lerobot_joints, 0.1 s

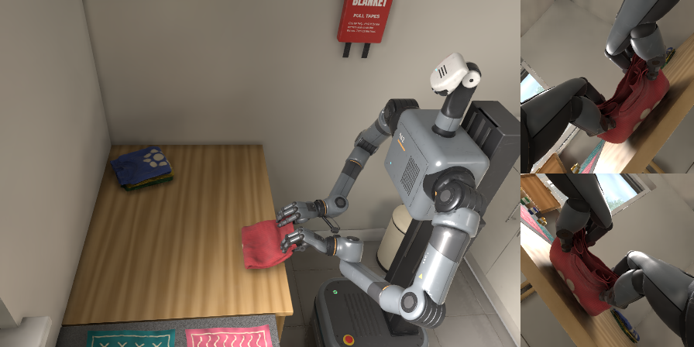R joints -1 38 -56 102 -90 -47 102, 476 -57 73, 81 0 -58, 55 33 77, 3, tips 16 35 124, 24 54 126, 6 54 126, -13 48 121. L joints 26 47 -86 104 -69 -70 107, 479 51 77, 81 0 -58, -55 31 -77, 3, tips 16 -33 124, 24 -52 125, 6 -53 126, -13 -49 122. Torso joints 638. Base. Camera 742 921 1156, -13 -75 -65, -99 11 8
{"right_j1.pos": -1.5, "right_j2.pos": 37.8, "right_j3.pos": -55.6, "right_j4.pos": 102.4, "right_j5.pos": -89.6, "right_j6.pos": -46.5, "right_j7.pos": 102.2, "right_grip.pos": 3, "right_thumb_x.pos": 15.8, "right_thumb_y.pos": 34.7, "right_thumb_z.pos": 124.0, "right_index_x.pos": 24.1, "right_index_y.pos": 54.0, "right_index_z.pos": 126.0, "right_middle_x.pos": 5.6, "right_middle_y.pos": 54.3, "right_middle_z.pos": 126.5, "right_ring_x.pos": -12.6, "right_ring_y.pos": 47.7, "right_ring_z.pos": 121.2, "left_j1.pos": 26.2, "left_j2.pos": 47.1, "left_j3.pos": -86.2, "left_j4.pos": 103.7, "left_j5.pos": -69.4, "left_j6.pos": -70.4, "left_j7.pos": 106.6, "left_grip.pos": 4, "left_thumb_x.pos": 16.0, "left_thumb_y.pos": -32.6, "left_thumb_z.pos": 124.2, "left_index_x.pos": 23.9, "left_index_y.pos": -52.2, "left_index_z.pos": 125.5, "left_middle_x.pos": 5.6, "left_middle_y.pos": -52.9, "left_middle_z.pos": 126.0, "left_ring_x.pos": -12.7, "left_ring_y.pos": -48.8, "left_ring_z.pos": 121.5, "t1.pos": 637.9, "forward.pos": 0.0, "left.pos": 0.0, "turn_left.pos": 0.0}

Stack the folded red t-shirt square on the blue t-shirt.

{"right_j1.pos": -2.7, "right_j2.pos": 36.5, "right_j3.pos": -52.2, "right_j4.pos": 108.8, "right_j5.pos": -74.3, "right_j6.pos": -41.9, "right_j7.pos": 86.8, "right_grip.pos": 0, "right_thumb_x.pos": 21.7, "right_thumb_y.pos": 70.2, "right_thumb_z.pos": 107.2, "right_index_x.pos": 22.2, "right_index_y.pos": 30.2, "right_index_z.pos": 115.3, "right_middle_x.pos": 5.6, "right_middle_y.pos": 39.5, "right_middle_z.pos": 118.5, "right_ring_x.pos": -12.9, "right_ring_y.pos": 47.4, "right_ring_z.pos": 121.1, "left_j1.pos": 27.8, "left_j2.pos": 50.1, "left_j3.pos": -83.5, "left_j4.pos": 110.8, "left_j5.pos": -58.8, "left_j6.pos": -66.6, "left_j7.pos": 100.3, "left_grip.pos": 0, "left_thumb_x.pos": 21.3, "left_thumb_y.pos": -70.1, "left_thumb_z.pos": 106.7, "left_index_x.pos": 21.9, "left_index_y.pos": -29.7, "left_index_z.pos": 115.2, "left_middle_x.pos": 5.6, "left_middle_y.pos": -40.3, "left_middle_z.pos": 119.0, "left_ring_x.pos": -13.2, "left_ring_y.pos": -47.9, "left_ring_z.pos": 121.2, "t1.pos": 637.6, "forward.pos": 0.0, "left.pos": 0.0, "turn_left.pos": 0.0}
